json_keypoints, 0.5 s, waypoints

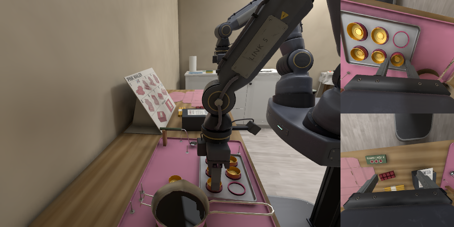R 379 -233 216, 0 0 -100, 0 100 0, 110. L 428 326 38, 0 0 -100, -10 99 0, 45. Base. Camera 455 705 361, 20 -92 -35, -98 -20 -5
{"right": {"points": [379.5, -233.5, 336.2, 379.2, -298.4, 216.2, 379.3, -168.4, 216.2]}, "left": {"points": [427.6, 325.6, 158.2, 424.3, 358.2, 38.2, 430.9, 293.4, 38.1]}, "base": [0.0, 0.0, 0.000]}

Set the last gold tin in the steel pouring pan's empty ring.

{"right": {"points": [379.6, -233.6, 336.0, 379.4, -298.5, 216.0, 379.5, -168.5, 216.1]}, "left": {"points": [501.5, 327.1, 193.1, 497.8, 362.2, 73.1, 504.9, 292.3, 73.0]}, "base": [0.0, 0.1, 0.000]}
